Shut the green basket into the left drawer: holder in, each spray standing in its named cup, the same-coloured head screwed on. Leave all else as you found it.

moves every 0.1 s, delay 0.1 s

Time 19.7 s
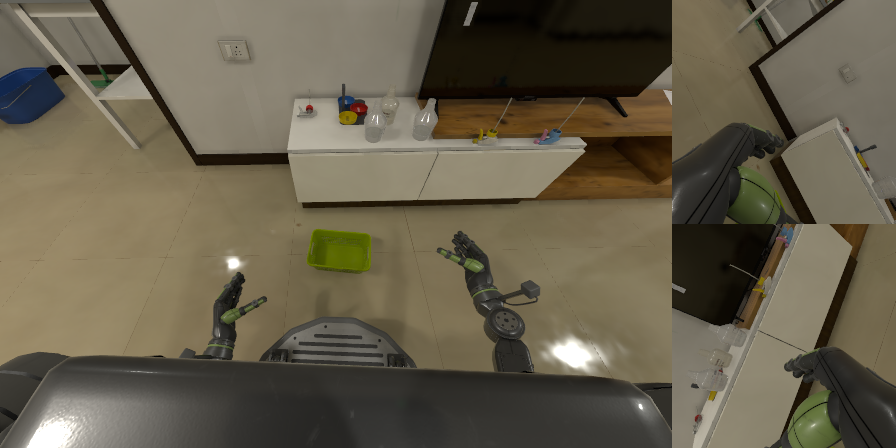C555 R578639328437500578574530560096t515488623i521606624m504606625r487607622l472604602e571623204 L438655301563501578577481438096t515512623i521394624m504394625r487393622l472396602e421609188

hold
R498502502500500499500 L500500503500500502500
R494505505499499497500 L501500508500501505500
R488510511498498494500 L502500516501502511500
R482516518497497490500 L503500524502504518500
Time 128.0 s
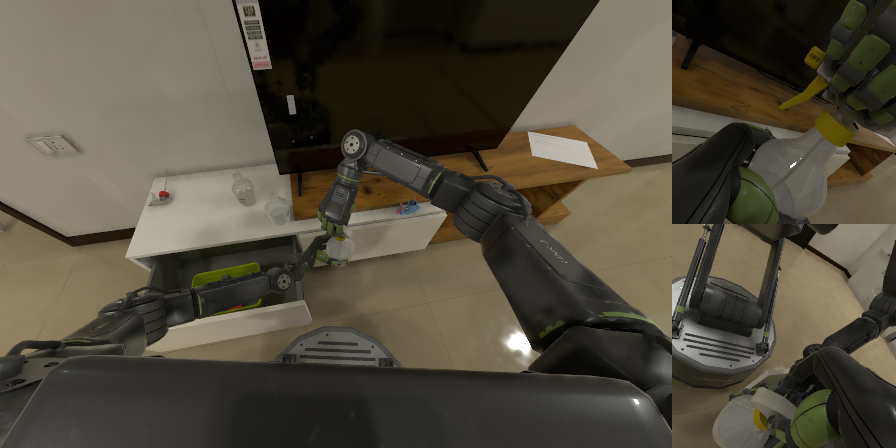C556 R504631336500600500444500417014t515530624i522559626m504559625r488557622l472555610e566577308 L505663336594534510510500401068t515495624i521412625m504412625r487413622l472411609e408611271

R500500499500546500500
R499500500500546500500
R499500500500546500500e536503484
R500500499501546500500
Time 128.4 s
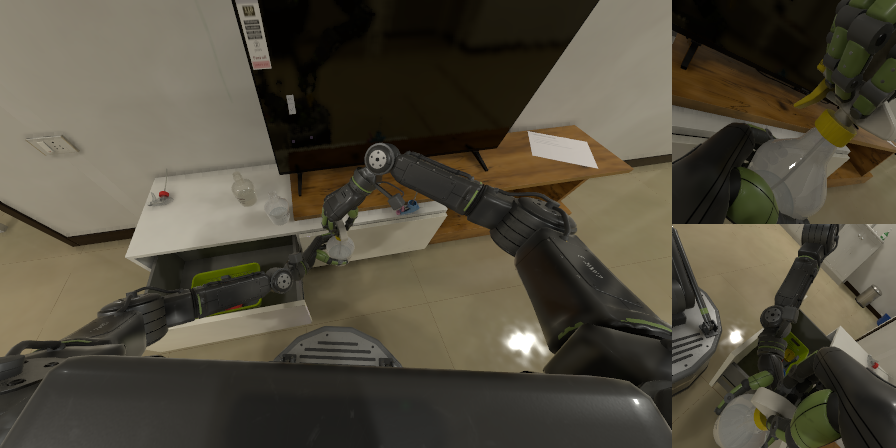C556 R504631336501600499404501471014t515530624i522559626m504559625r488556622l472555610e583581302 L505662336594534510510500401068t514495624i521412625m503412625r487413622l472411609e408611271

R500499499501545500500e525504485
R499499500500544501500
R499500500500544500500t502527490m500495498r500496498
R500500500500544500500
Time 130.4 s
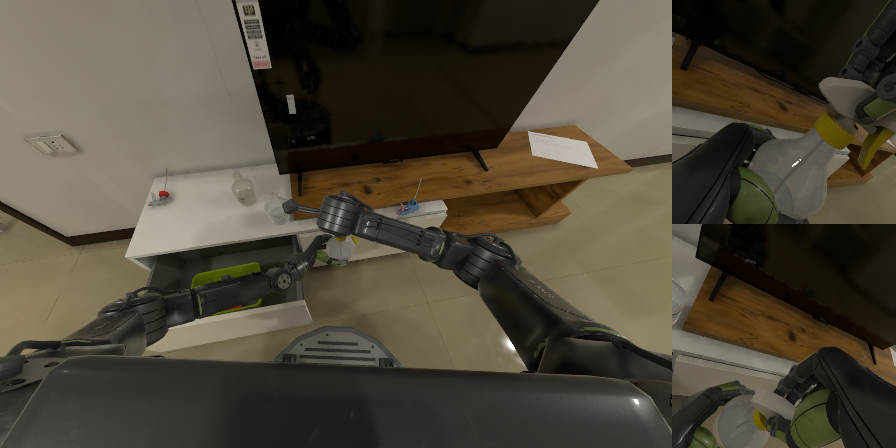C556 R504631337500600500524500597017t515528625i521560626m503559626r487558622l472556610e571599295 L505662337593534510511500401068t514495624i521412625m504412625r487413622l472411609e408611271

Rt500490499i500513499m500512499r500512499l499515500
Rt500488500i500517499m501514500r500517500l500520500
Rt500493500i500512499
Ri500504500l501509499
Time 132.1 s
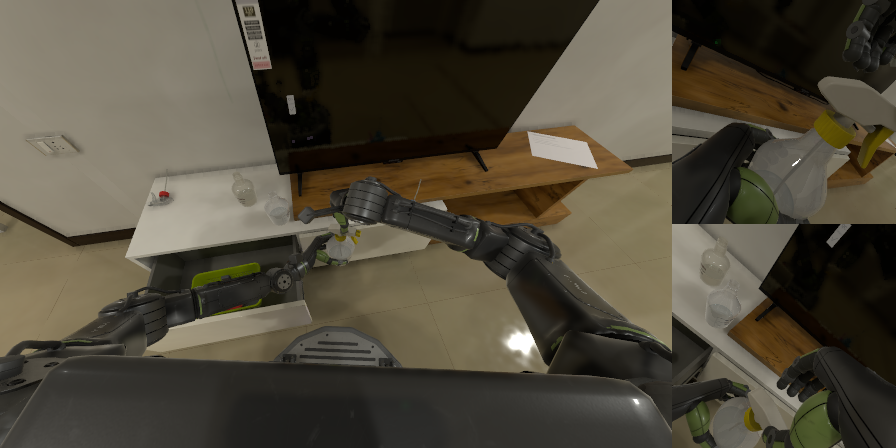C556 R504624337500600500459500591043t515518624i522576625m504575625r487576622l473578609e588589295 L505662337593534510511500401068t514495624i521412625m504412625r487413622l472411609e409612271

R501498498500450501500
R501499498500452501500e515469508
R501499499499454501500e506465514
R501499500499456501500
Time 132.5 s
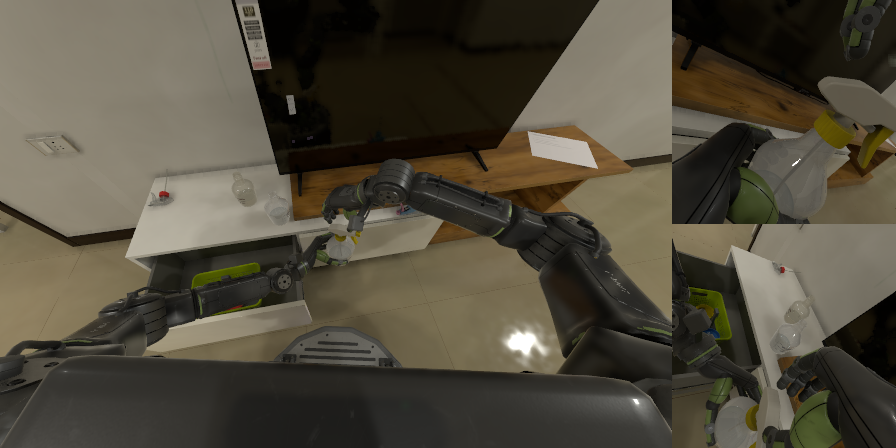C556 R503624336501600500412501548043t515518624i522576625m504575625r487576622l473578609e594581296 L505662337593534510511500401068t514495624i521412625m504412625r487413622l472411609e408612271

R501499500500456501500
R500499499500455501500
R500498499500453500500
R501499499500450500500e461494518
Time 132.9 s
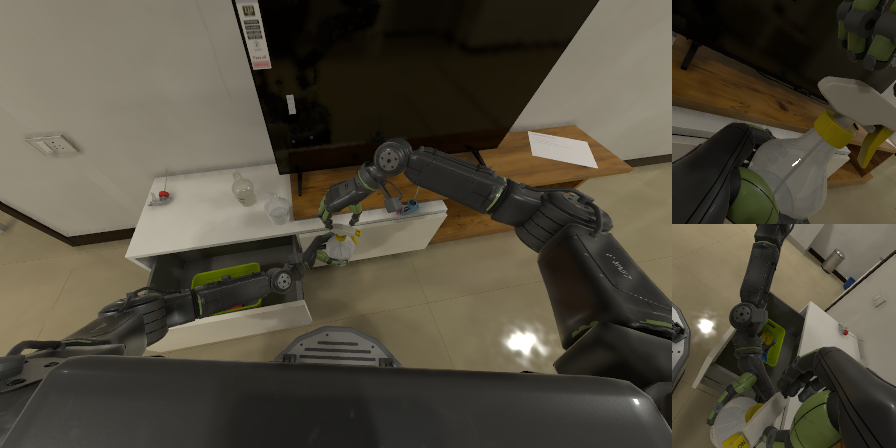C556 R504623336500600500403500474043t515518624i522576625m504575625r487576622l473578609e585576303 L505662337593534510511500401068t514495624i521412625m504412625r487413622l472411609e408611271

R501499499500449500500
R501499500500450500500
R501503500500456500500
R501507500500464500500
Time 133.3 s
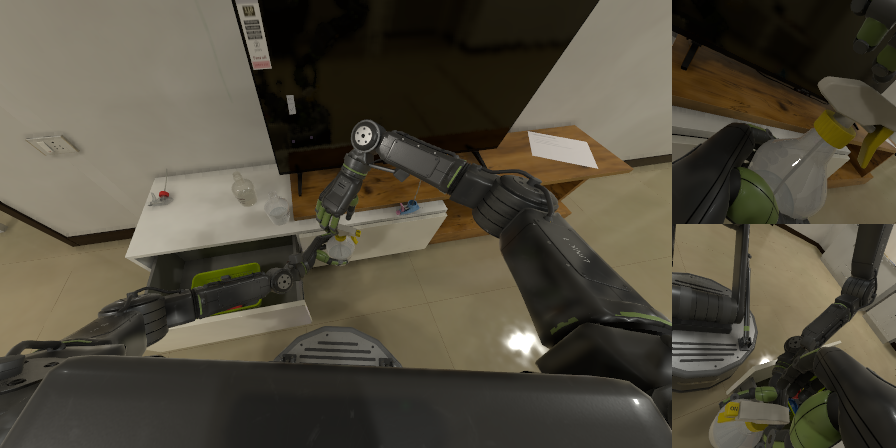C556 R504623336500600499440500420043t515518624i522576625m504575625r487576622l473578609e571573309 L505662336593534510511500401068t514495624i521412625m504412625r487413622l472411609e408612271

R502512499501475500500
R501515499501487500500e487500501
R501513499500494500500
R501508500
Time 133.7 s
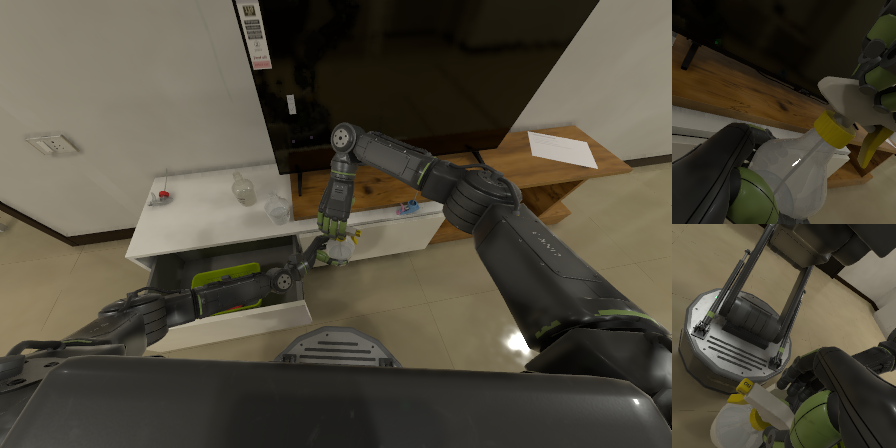C556 R505629336500600500475500403043t515518624i522576625m504575625r487576622l473578609e559573310 L506662336594534510511500401068t514495624i521412625m504412625r487413622l472411609e409612271

R501504500
R500501499
hold
hold
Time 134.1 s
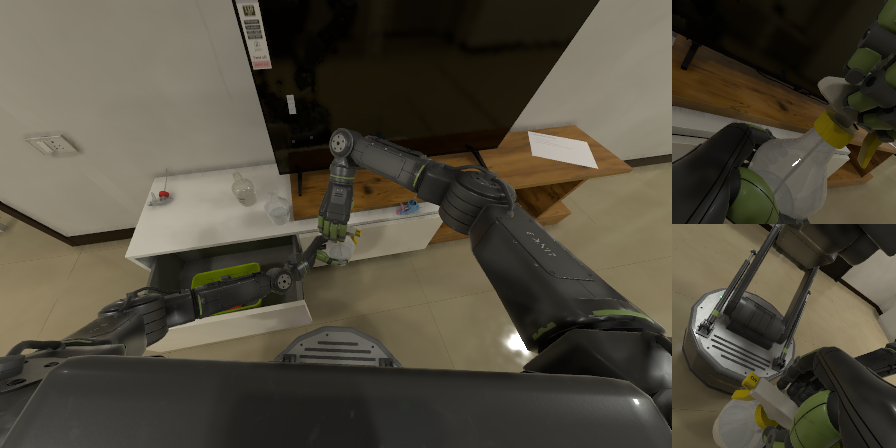C556 R505631336500600499476499403043t515518624i522576625m504575625r487576622l473578609e558573310 L505662336594534510511500401068t514495624i521412625m504412625r487413622l472411609e409612271

Rt500504500i499496500m500497500r500496500l500496500 Lt503472497i499514499
Rt500505500i499495500m500495500r500494500l500495500 Lt504460493i499521498m501512498r500505500l500501500
Rt500505500i500495500r500494500l500495500 Lt503459492
Rt500504500i500495500m500495500r500494500l500495500 Li500522499
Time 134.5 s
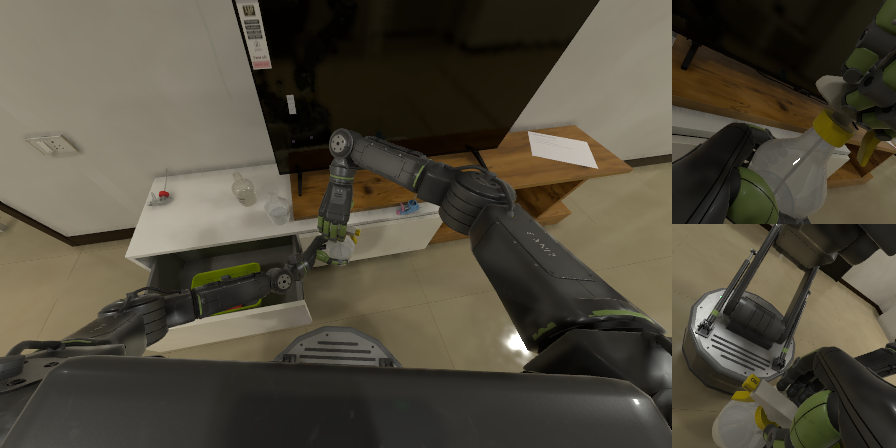C556 R505631336500600499476500403035t515522624i521572625m504572625r487571622l473574609e559573310 L505662336594534510511500401067t515494624i520412625m504412625r487413622l472412609e409612271

Rt500504500i500495500m500495500r500494500l500495500 Lm500512499l500502500
Rt500504500i500495500m500495500r500494500l500495500 Lr500505499
Rt500504500i500495500m500495500r500494500l500495500 Lm500513498
Rt500504500i500495500m500495500r500494500l500495500
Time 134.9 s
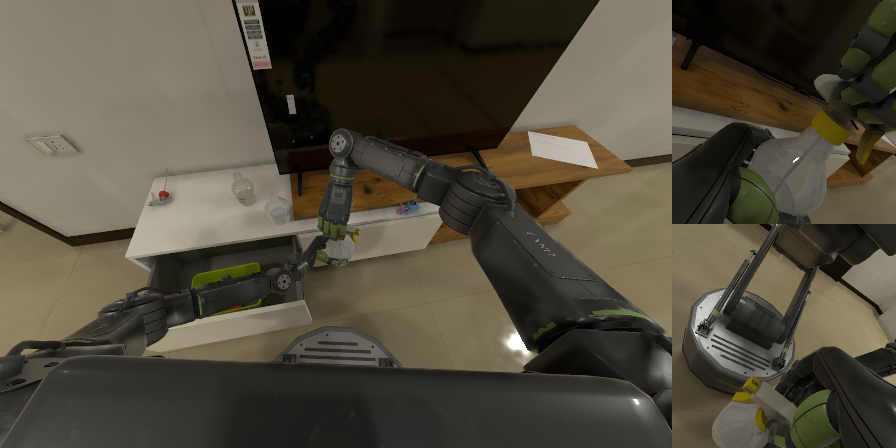C556 R505631336500600499476500403026t515526624i521567625m504567625r487565622l473569609e559573310 L505662336594534510511500401066t516493624i520412625m504412625r487413622l473414609e409612271

Rt500505500i500495500m500495500r500494500l500495500 Lr501506500l500501500
Rt500499500i500494500m500495500r501494499l500495500
Ri500494500m500495500r501494499l500495500
Ri500499500m500495500r500499499l500495500 Lt501461492l500501500
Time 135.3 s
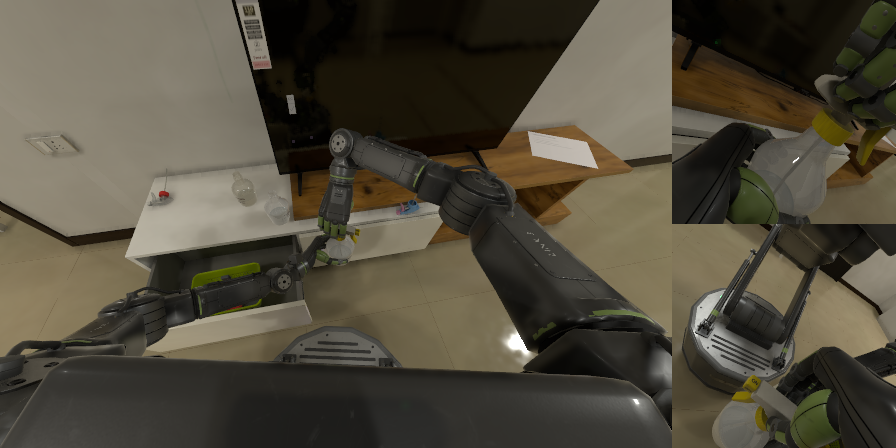C556 R505631336500600499476500403018t515528625i521561626m504561625r487558622l473563609e559573310 L505662336594534510511500401066t515493624i520412625m504413625r487413621l473415609e409612271

Rm500495500l500495500
Rm500497500r500501500l500495500
Rt501514496i500491497m500497498r500499500l500496500
Rt502528490i499484494m501494496r501498499l500497500
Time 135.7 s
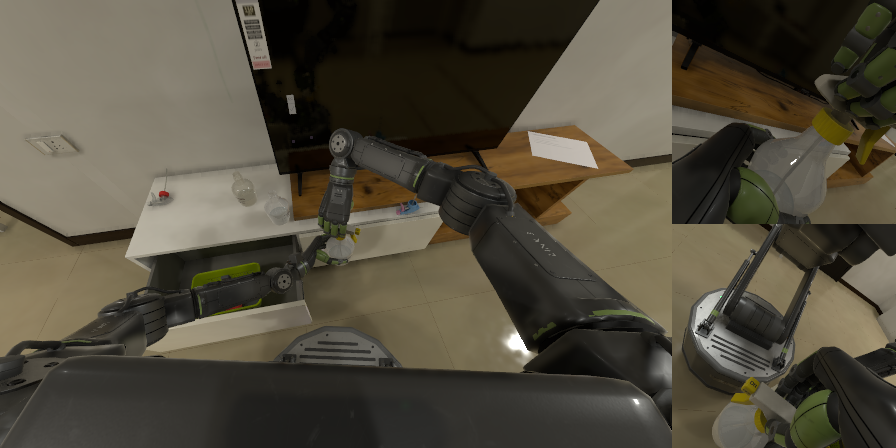C556 R505631336500600499476500403018t515525625i521560626m504557626r487557621l473557609e559573310 L505662336594534510511500401065t516493624i520412625m504413625r487414621l473416609e409611271

R501499500501501500500t504539483i499479491m501490494r501495498
R500499500501504500500t504537484m501489494 Lt500461492l500501500
R500499499500509500500i497479491r500496499
R501499499500519500500
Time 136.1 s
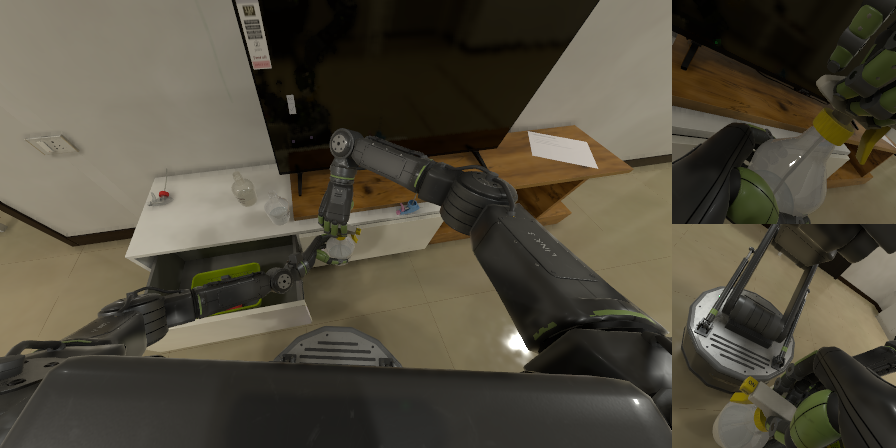C556 R504631336500600500472500404014t517528624i528556625m505557625r488557621l473554609e560574310 L505662337594534510511500401065t515493624i520412625m504413625r487413621l473416609e409612271

R501499499500529500500t503538483i492482492m500490495r500495498
R500499499500540500500
R500500499500547500500e545508487 Lt499461492l500501500
R500499499500550500500
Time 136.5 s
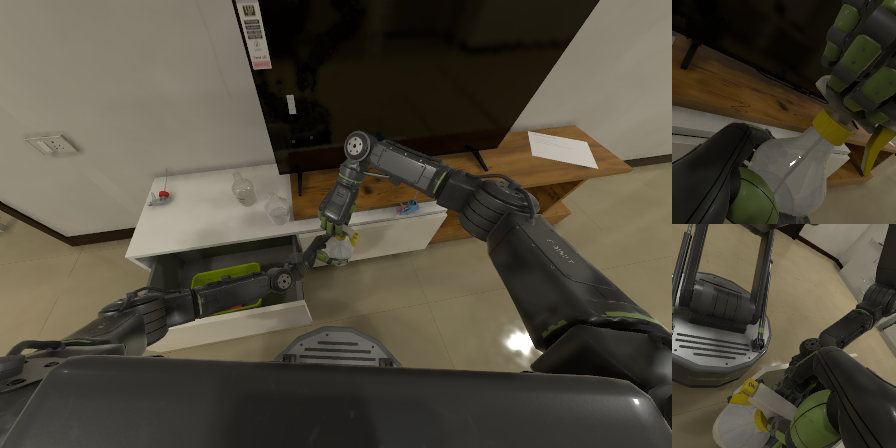C556 R504631336501600500436500423014t515529624i520557626m505557625r487557621l473554609e571577307 L505662336594534510510500401065t515493624i520412625m504413625r487413621l473417609e409611271

R500499500500552500500
R499499500501550500500
R499499500501547500500
R499499500500545501500e520511484
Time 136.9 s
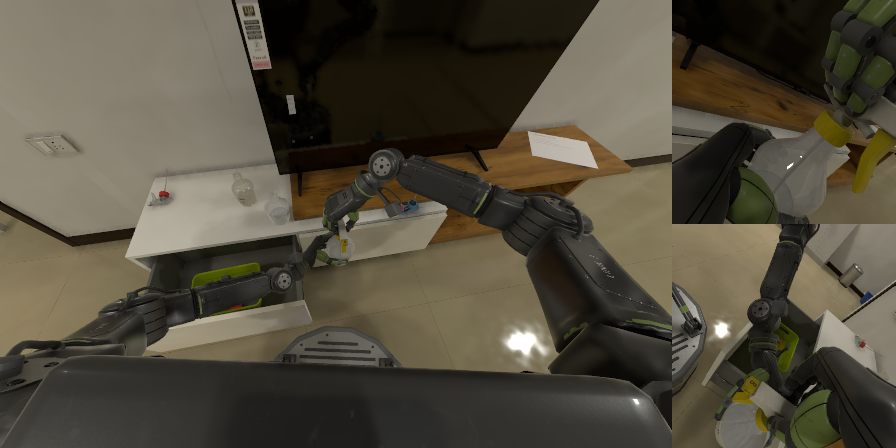C556 R504631336501600500400501495014t515529624i519558626m505557625r487556621l473554609e591579299 L505662337593534510510500401065t514493624i520413625m504413625r487413621l473417609e408611271

R499499500500545501500e508531479
R500499500501546500500e495545476
R500498501501550499500e486541480
R501498502500550499500
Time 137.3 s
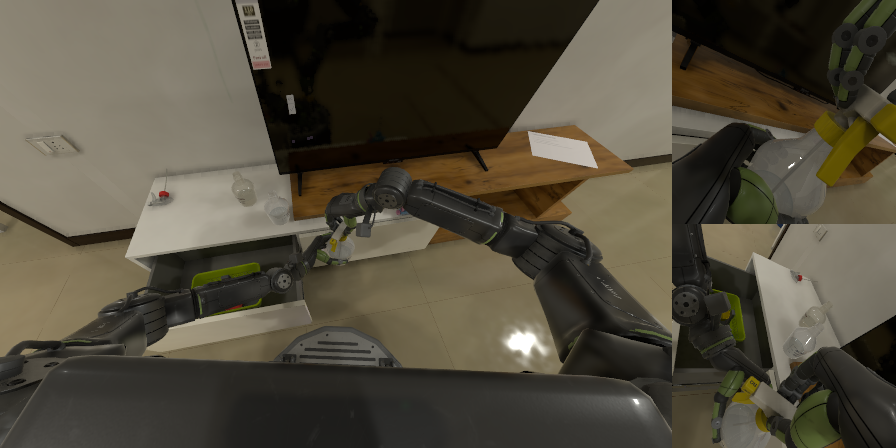C556 R503631336500600500419500559014t514529624i519557625m505557625r487557621l473554609e591594290 L505662336593534510510500401065t513494624i521413625m504413625r487413621l473416609e408611271

R500498502500546500500
R500499502501538500500t511538484i501484493r501490496
R501498501501527499500t515539483i501487494r501488495 L499499500
R501498500500517499500t518540483i500490495 Lt503460493i500520498m501512499r500506500l499502500
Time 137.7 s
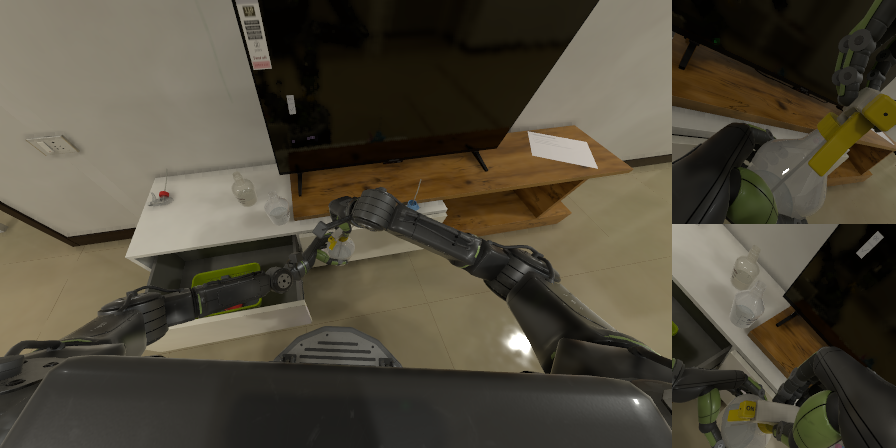C556 R503631337499600500463500593013t505527623i520551624m505558625r488565623l473554609e584601288 L505662336593535509509500400066t512494624i521413625m504413625r487413621l473416609e408611272

R500499500499509500500
Rt521541482i499492496r500487495
Lt505459493l500501500
Rt522541482
